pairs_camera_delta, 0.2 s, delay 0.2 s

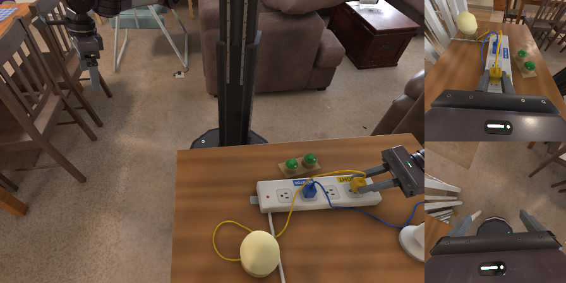R -356 -191 698, -17 73 66, -56 -62 55, 110. L 373 106 605, -85 38 37, -6 -76 65, 25. Base. Camera 1382, -5 -64 -77

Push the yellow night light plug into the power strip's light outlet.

R: position x=+0 y=+0 z=+0 | L: position x=+0 y=+6 z=+10 rotation rx=+0.7 ry=+0.0 rz=-0.3 grip=-25 | base forward=+0 left=+0 turn_left=+0.0
